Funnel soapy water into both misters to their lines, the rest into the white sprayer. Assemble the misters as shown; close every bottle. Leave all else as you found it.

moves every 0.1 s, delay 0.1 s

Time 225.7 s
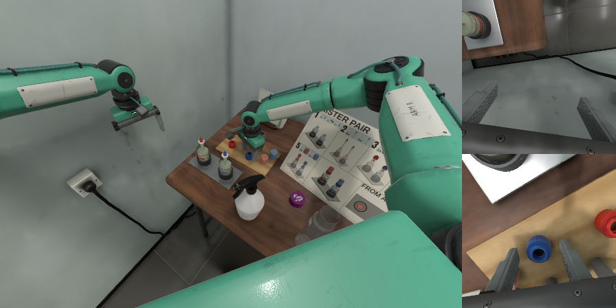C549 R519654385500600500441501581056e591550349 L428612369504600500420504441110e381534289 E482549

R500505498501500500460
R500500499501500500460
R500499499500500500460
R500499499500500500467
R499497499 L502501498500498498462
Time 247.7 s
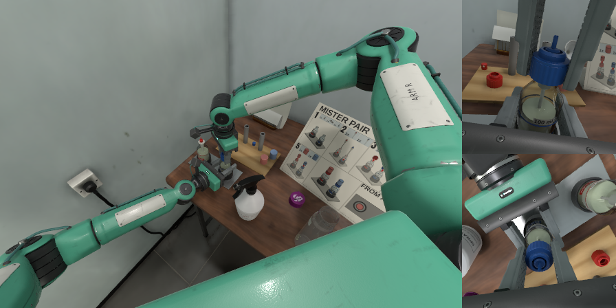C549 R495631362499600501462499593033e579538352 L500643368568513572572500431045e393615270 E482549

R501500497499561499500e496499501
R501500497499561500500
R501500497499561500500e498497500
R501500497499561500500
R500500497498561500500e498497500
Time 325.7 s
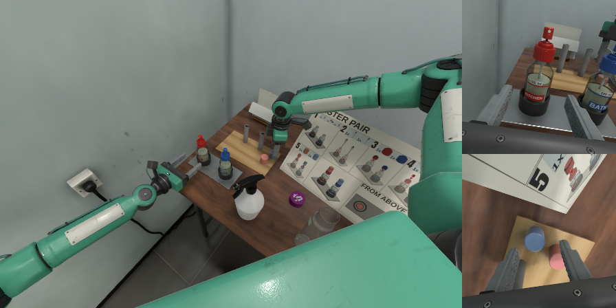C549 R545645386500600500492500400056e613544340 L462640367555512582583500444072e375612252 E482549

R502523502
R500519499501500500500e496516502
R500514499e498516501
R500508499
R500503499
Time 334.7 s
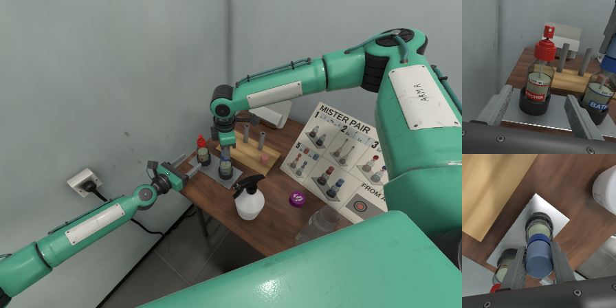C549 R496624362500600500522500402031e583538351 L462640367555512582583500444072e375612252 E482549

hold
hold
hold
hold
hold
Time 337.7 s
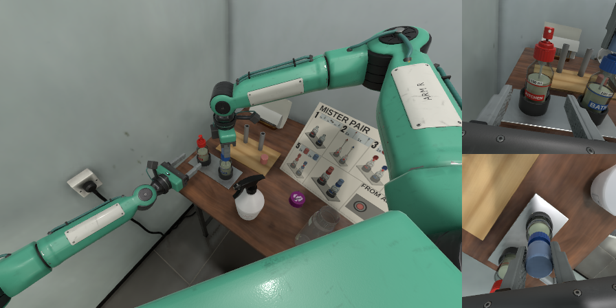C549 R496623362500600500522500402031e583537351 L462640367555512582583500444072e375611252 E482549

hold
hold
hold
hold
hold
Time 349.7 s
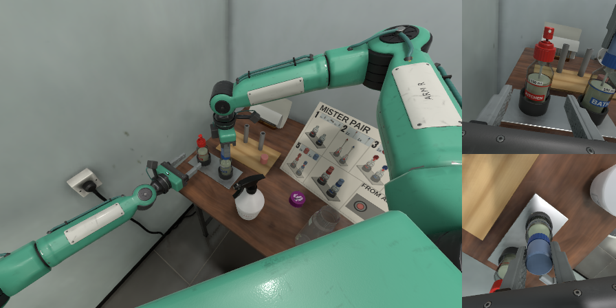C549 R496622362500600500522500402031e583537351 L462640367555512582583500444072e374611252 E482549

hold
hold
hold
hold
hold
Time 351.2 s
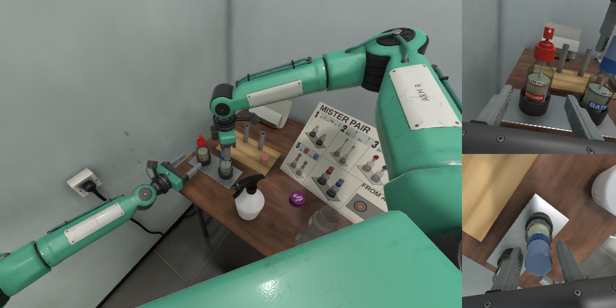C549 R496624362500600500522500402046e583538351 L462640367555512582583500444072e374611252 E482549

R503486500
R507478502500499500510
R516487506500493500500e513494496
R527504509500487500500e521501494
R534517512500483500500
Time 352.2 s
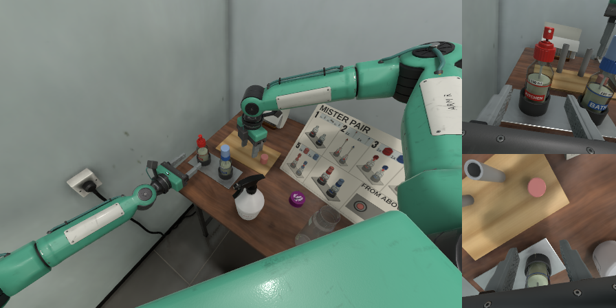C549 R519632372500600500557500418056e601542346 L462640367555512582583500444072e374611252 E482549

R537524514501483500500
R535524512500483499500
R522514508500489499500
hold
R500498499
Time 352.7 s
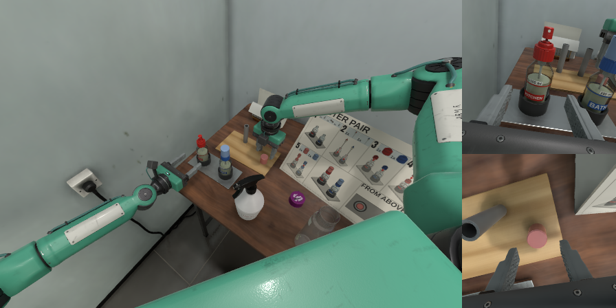C549 R535642378500600500576500435056e610547341 L462640367555512582583500444072e374611252 E482549

hold
hold
hold
hold
hold
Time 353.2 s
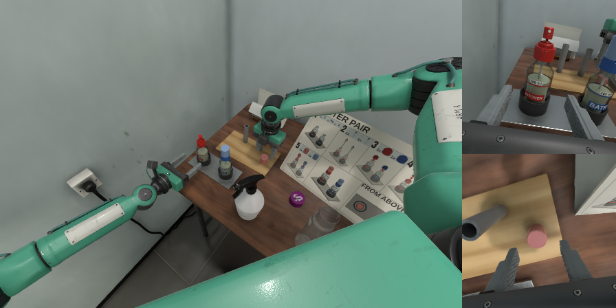C549 R535642378500600500576500435056e610547341 L462640367555512582583500444072e374611252 E482549

R501509502
R502519504
R502525503e491510505
R501523501
R500518499
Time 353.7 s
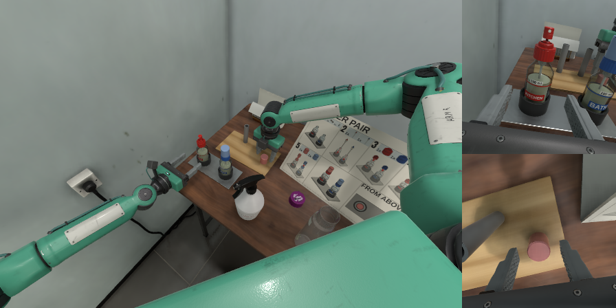C549 R535650380500600500576500435056e608550342 L462640367555512582583500444072e374611252 E482549

R500514498
R500508499
R500504499
hold
hold
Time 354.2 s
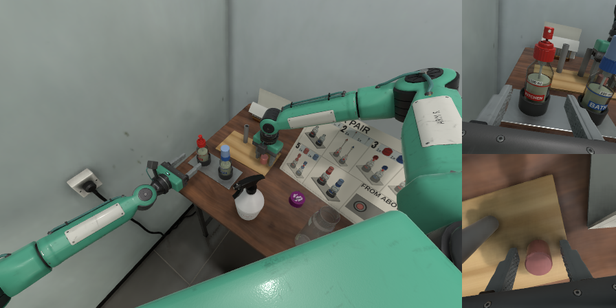C549 R535656380500600500576500435056e607553343 L462640367555512582583500444072e374611252 E482549

R500499499500500500494
hold
R500499499500500500494
hold
R500499499500500500494
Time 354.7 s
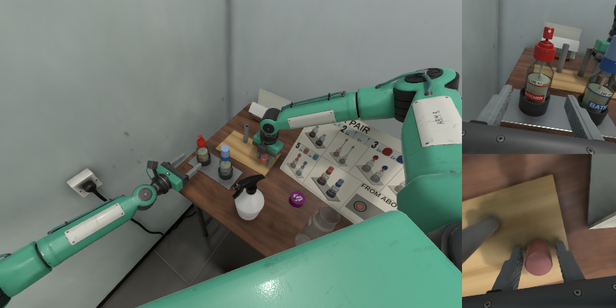C549 R535656380500600500576500435045e607553343 L462640367555512582583500444072e374611252 E482549

hold
R500499499500500500494
hold
R500499499500500500494
hold
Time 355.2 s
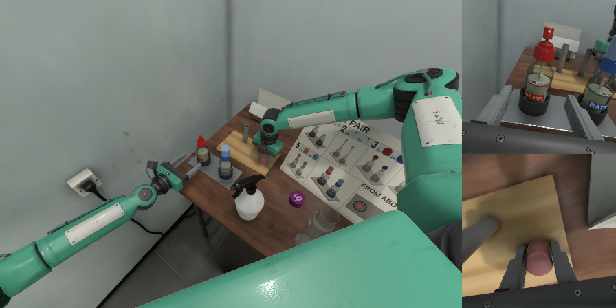C549 R536656380500600500576500435031e607553343 L462640367555512582583500444072e374611252 E482549

R499496499501500500494
R496486499
R492475499
R481469499500500500504e490486505
R469469499e480485510
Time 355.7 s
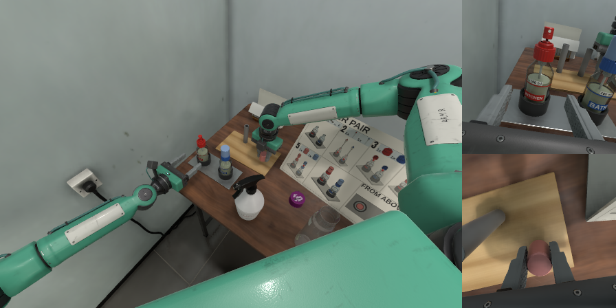C549 R533650380500600500576500435029e607551343 L462640367555512582583500444072e374611252 E482549

R460469500
R457469500
R456469499
R456469499500500501500e466489512
R456468499e464486511
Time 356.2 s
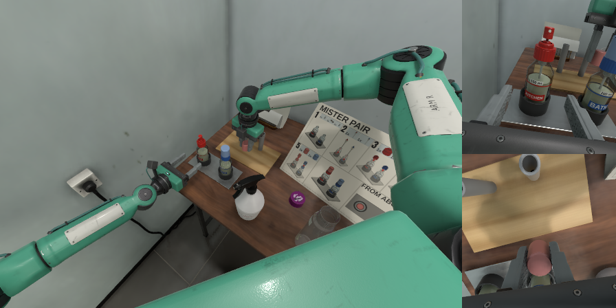C549 R512634379500600500576500435029e595545348 L462640367555512582583500444072e374611252 E482549

R457469499
R456469499
R456469499
R456468500
R457469499e460489504
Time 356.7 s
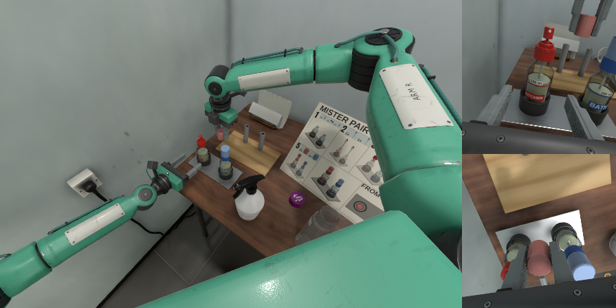C549 R490618379500600500576500435029e577538352 L462640367555512582583500444072e375612252 E482549

R457469499e459487502
R460471499
R475481499
R491492499
hold
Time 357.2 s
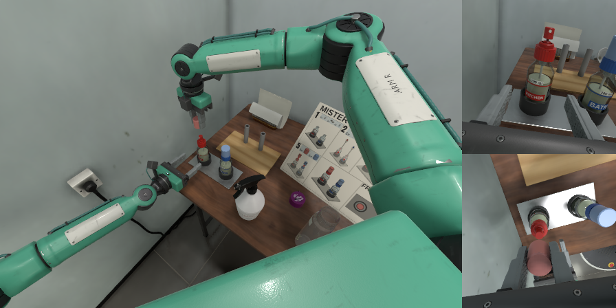C549 R472605378500600500576500435029e560532353 L463640367555512582583500444072e375611252 E482549

hold
hold
hold
hold
hold
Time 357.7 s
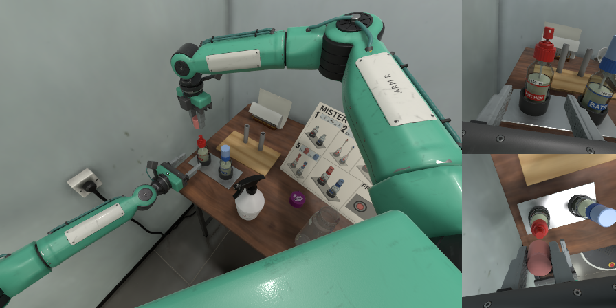C549 R472605378500600500576500435029e560532353 L463640367555512582583500444072e375611252 E482549

hold
hold
hold
hold
hold
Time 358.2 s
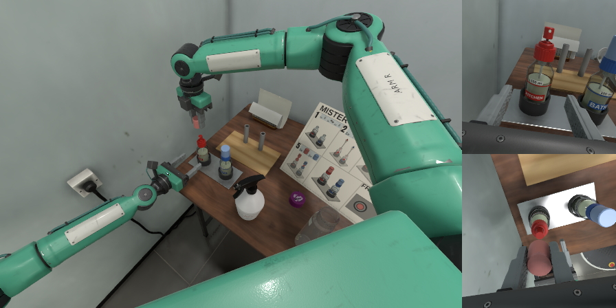C549 R472605379500600500576500435029e560532353 L463640367555512582583500444072e375611252 E482549

hold
hold
hold
hold
hold
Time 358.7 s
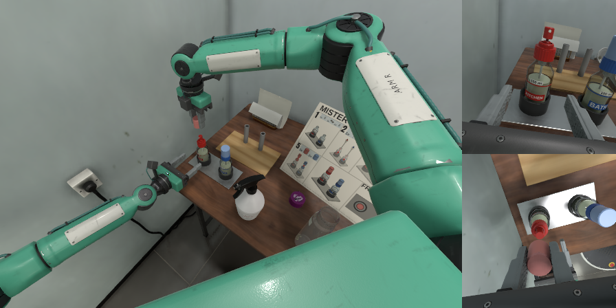C549 R472605379500600500576500435029e560532353 L463640367555512582583500444072e375611252 E482549

hold
hold
hold
hold
hold
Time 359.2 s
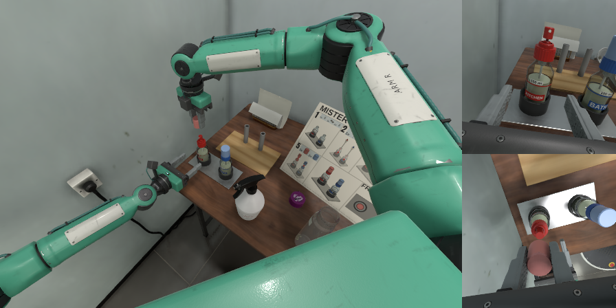C549 R472605379500600500576500435029e560532353 L463640367555512582583500444072e375611252 E482549

hold
R501515499
R502530499
R502536499
R501530499e494515502
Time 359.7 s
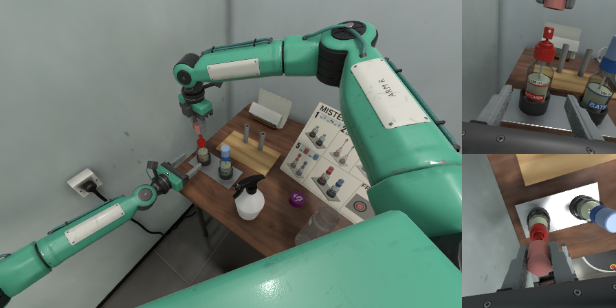C549 R472613379500600500576500435029e559536354 L463640367555512582583500444072e375611252 E482549

R501523498
R501516499
R501511499
R500508499
R500504499500500500504
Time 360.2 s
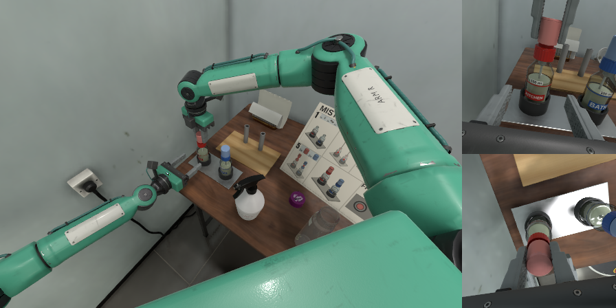C549 R472624379500600500576500435030e558541354 L463640367555512582583500444072e375611252 E482549

hold
hold
hold
hold
R501500499500500500504
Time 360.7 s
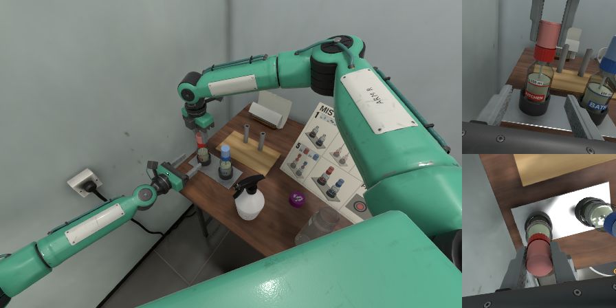C549 R472624379500600500576500435031e558542354 L463640367555512582583500444072e375612252 E482549

R501500499500500500514
hold
hold
hold
R500494499
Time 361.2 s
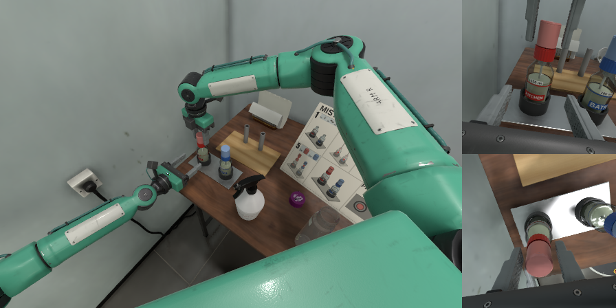C549 R472625378500600500576500435045e558542354 L463640367555512582583500444072e375612252 E482549

R500486499
R500479499
R501477499
R501481499
R501490499
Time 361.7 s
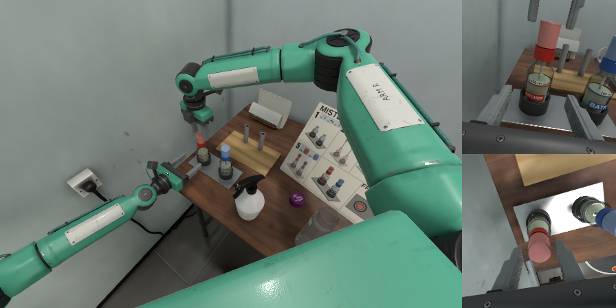C549 R472617378500600500576500435045e559539354 L463640367555512582583500444072e375612252 E482549

hold
hold
R500499499500500500494
hold
R500499499500500500494
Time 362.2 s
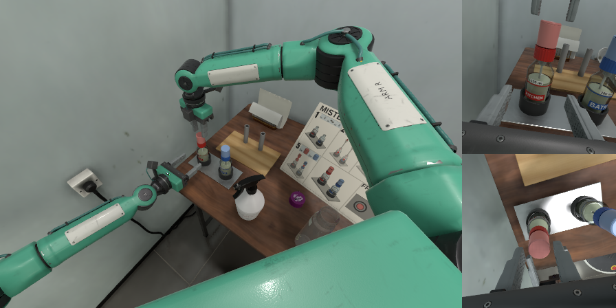C549 R472615378500600500576500435039e559538354 L463640367555512582583500444072e375612252 E482549

hold
R501499499500500500494
hold
R501499499500500500494
hold
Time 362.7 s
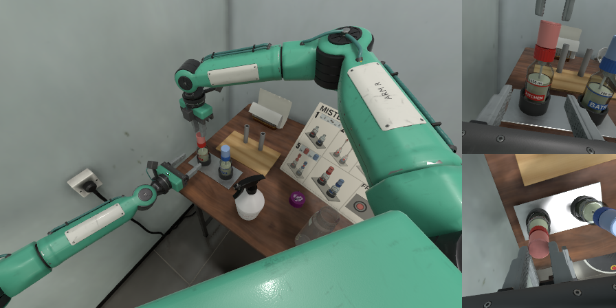C549 R472615378500600500576500435021e559538354 L463640367555512582583500444072e375612252 E482549

R500499499501500500494
hold
R501501499e497499500
R501506499
R501510499
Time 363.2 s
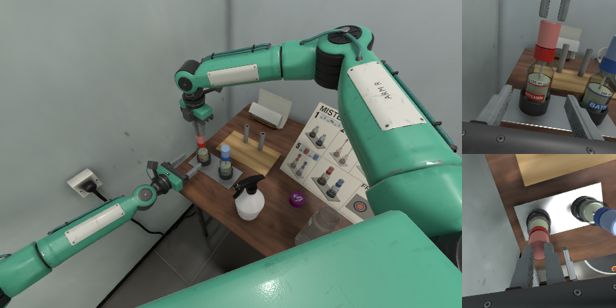C549 R472616378500600500576500435015e559538354 L463640367555512582583500444072e375612252 E482549

R501511499
R501514499499500500497
R501518499
R501521499
hold
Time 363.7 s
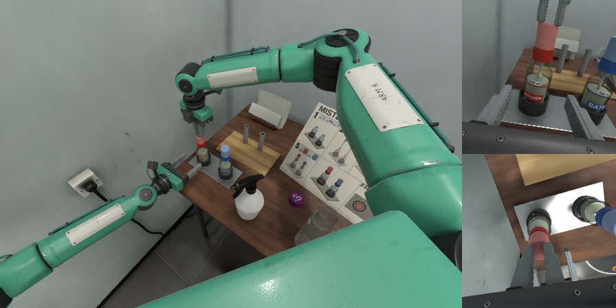C549 R471617380499600500576501435014e558539355 L462640368555512583583500444072e375612253 E482549

R502519499
R502513499
R502507499
R501501499
R501498499500500500531
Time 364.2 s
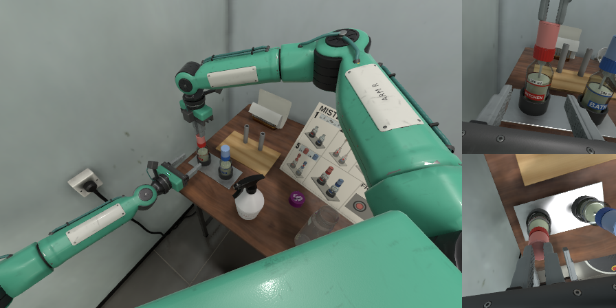C549 R472617379500600500576500435013e558539354 L462641367555512582583500444072e375612252 E482549

R501498498
hold
R501498498
R501502499
R501510500e497504500
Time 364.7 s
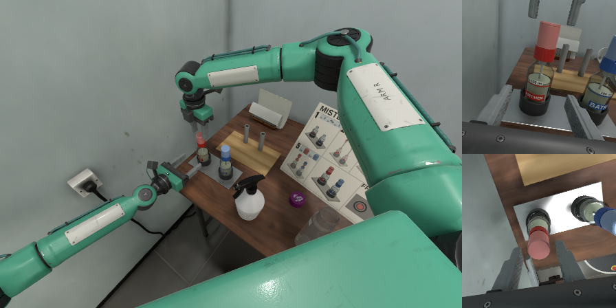C549 R472617378500600500576500435045e559539354 L462640367555512582583500444072e375612252 E482549

R501517499e494508501
R500519499e494510501
R500515499
R501508499
hold
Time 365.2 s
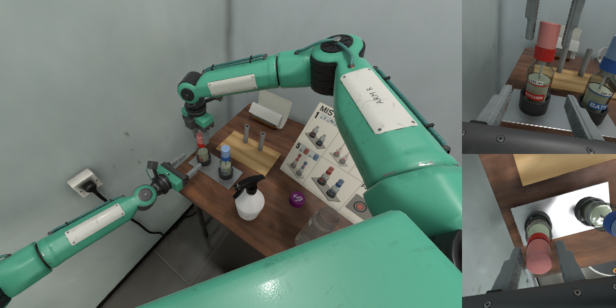C549 R472625378500600500576500435045e558542354 L463640367555512582583500444072e375612252 E482549

hold
R500499499500500500494
hold
R500499499500500500494
hold
